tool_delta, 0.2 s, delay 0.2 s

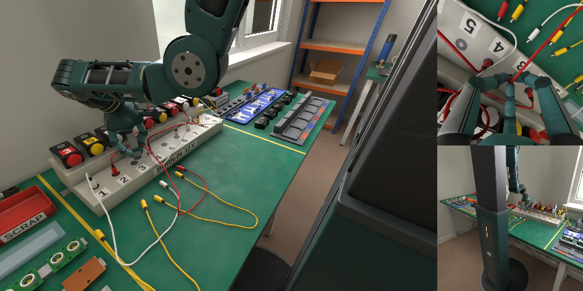R -237 359 465, 7 100 -1, -46 3 -89, 10, tips 0 -13 152, 12 7 152, -12 7 152. Base. Camera 442, 1 58 82, 100 -2 0

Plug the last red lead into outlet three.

R500500505501499500490t500503499i495497498m504498498 B500500500
